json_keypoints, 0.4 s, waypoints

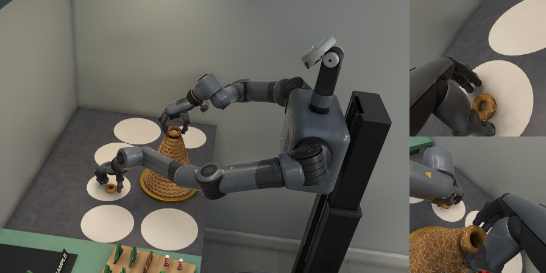R 516 -112 259, 0 -1 -100, 100 0 0, 47, tips 17 15 123, 26 79 124, 6 79 124, -13 42 57. L 734 -25 26, 0 0 -100, -87 49 1, 65, tips 17 -6 124, 27 -88 125, 6 -87 125, -13 -40 66. Base. Camera 385 1317 1233, 1 -82 -57, -99 -9 11
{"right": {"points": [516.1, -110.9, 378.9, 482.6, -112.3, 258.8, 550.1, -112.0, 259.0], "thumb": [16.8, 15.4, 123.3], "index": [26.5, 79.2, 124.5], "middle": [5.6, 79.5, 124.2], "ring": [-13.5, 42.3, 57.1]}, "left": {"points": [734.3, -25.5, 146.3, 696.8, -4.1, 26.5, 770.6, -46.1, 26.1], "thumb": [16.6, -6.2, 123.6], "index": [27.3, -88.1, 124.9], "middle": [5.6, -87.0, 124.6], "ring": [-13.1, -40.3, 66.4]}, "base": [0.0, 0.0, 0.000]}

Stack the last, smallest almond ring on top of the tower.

{"right": {"points": [515.6, -110.3, 367.8, 489.8, -111.8, 247.7, 542.4, -111.5, 248.0], "thumb": [17.8, 28.1, 121.4], "index": [25.6, 72.1, 123.5], "middle": [5.6, 73.4, 123.1], "ring": [-13.3, 41.9, 57.3]}, "left": {"points": [734.1, -25.3, 133.5, 699.1, -5.9, 13.7, 767.3, -44.6, 13.2], "thumb": [16.6, -9.7, 123.6], "index": [27.4, -85.0, 124.9], "middle": [5.6, -83.9, 124.6], "ring": [-13.2, -40.1, 66.0]}}
